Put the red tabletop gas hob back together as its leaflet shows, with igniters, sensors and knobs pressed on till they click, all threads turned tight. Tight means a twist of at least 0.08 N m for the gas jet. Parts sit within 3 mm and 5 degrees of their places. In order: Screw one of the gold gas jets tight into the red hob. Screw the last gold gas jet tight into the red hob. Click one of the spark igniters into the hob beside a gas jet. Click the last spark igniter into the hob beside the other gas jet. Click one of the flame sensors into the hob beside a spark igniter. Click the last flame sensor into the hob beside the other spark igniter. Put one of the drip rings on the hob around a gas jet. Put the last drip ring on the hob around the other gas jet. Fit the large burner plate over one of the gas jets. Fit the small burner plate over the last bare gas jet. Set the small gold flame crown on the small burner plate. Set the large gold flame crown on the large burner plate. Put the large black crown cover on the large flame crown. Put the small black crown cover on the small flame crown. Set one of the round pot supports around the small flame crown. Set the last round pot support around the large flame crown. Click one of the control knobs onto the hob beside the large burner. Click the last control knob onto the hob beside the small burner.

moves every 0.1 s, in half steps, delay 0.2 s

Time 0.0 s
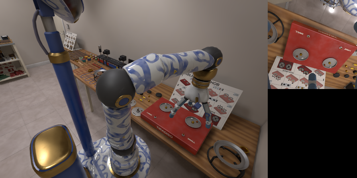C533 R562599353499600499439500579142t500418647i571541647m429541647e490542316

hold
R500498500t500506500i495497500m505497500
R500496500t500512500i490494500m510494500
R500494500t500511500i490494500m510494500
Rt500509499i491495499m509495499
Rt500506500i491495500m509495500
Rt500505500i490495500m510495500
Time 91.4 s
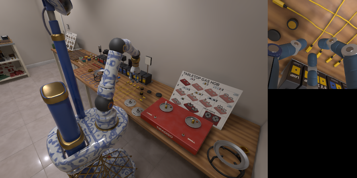C533 R505647505500600500423501564023t500480647i517510646m483510646e478551438

R411500589502502502500
R411502589502502502500
R411506589
R413512587502502500500
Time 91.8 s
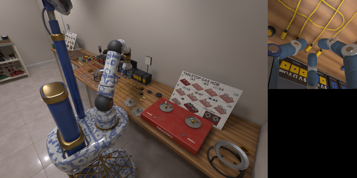C533 R484647526500600499425501566023t500480647i517510646m483510646e473557451

R415522586
R420530582502502502500
R433542568
R449552552502502500500
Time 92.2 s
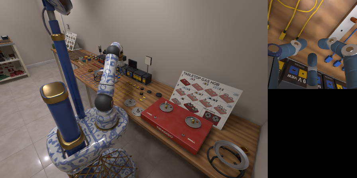C533 R466650545500600499425501567023t500480647i517510646m483510646e466570465

R470550532
R486542516
R497526506
R500514502
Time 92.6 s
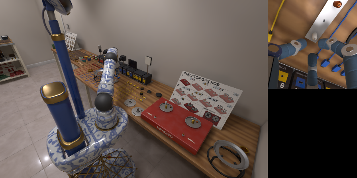C533 R454659556500600499426501568023t500480647i517510646m483510646e460584476

hold
hold
R500500500
R500500500
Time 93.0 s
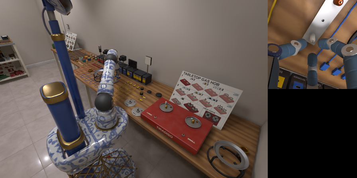C533 R454663557500600500426500568023t500480647i517510646m483510646e460586477

R500502500
R500518498
R499534496
R500538498
R502532500
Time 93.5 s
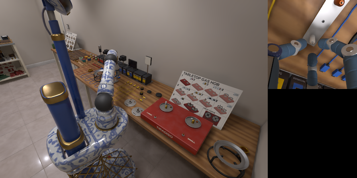C533 R453666557500600500426500568023t500480647i517510646m483510646e460586477

R502524500
R500518500
hold
R500502500
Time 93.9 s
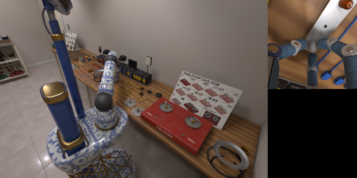C533 R454672557500600500426500568023t500480647i517510646m483510646e460588478

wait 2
Rt500503500i498499500m502499500
Rt500505500i496498500m504498500
Rt500505500
Rt500505500i496497500m504498500
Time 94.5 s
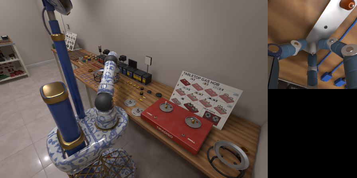C533 R454673557500600500426500568023t500481647i517510646m483510646e460589478

Rt500505500i496497500m504498500
Rt500505500i496497500m504498500
Rt500505500i496498500m504497500
Rt500502498i497498498m503498498
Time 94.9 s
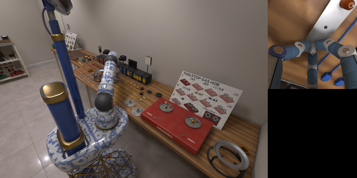C533 R454673557500600500426500568011t500487647i512507647m488507647e460589478

Rt500507496i491495494m509494494
Rt500511493i485491490m515491490
Rt500513493i484491490m516491490
hold
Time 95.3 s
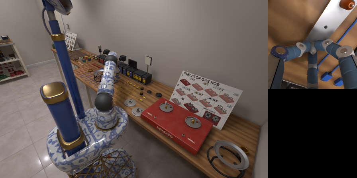C533 R454673557500600500426500568008t500489646i511506646m489506646e460589478

hold
R500480500
R502458498
R515438490
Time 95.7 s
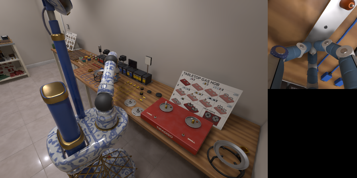C533 R454673557500600500426500568006t500490646i510505646m490506646e460589478

R533432479
R563436461
R587448444
R604464433
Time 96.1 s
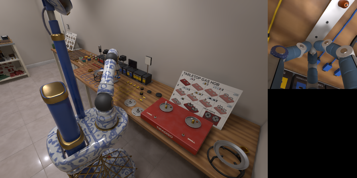C533 R456664556500600500426500568006t500490646i510506646m490506646e462582475

R609478430
R613488430
R615494428
R613498428
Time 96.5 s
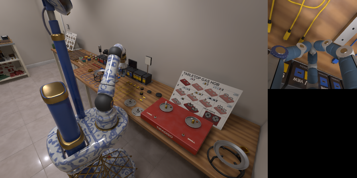C533 R477654542500600501426500568006t500490646i510506646m490506646e472568463

R613498428
R613498430
R613500428
R611500426e532488465
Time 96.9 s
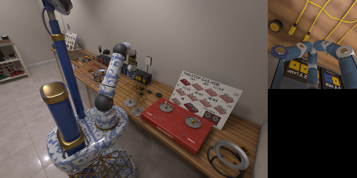C533 R501653527500600501426499568006t500490646i510506646m490506646e481561453

R608500420
R604498417
R603500413
R599500410
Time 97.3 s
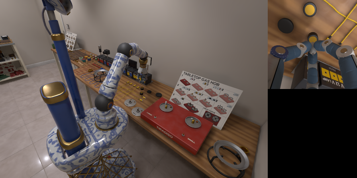C533 R524653512499600501426499568006t500490646i510506646m490506646e489559445

R594500404
R591498401
R589498399
R582500396498500498500
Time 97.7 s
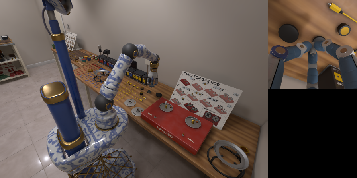C533 R545653493499600501426499568006t500490646i510506646m490506646e496557436

R578500392
R573500389
R571500385
R569500385
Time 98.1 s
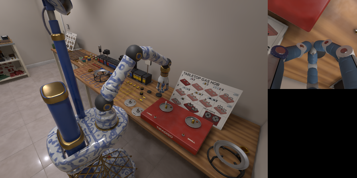C533 R563653471500600500426500567006t500490646i510506646m490506646e502557427

R569498385
R569500385
R569500385
R569500387
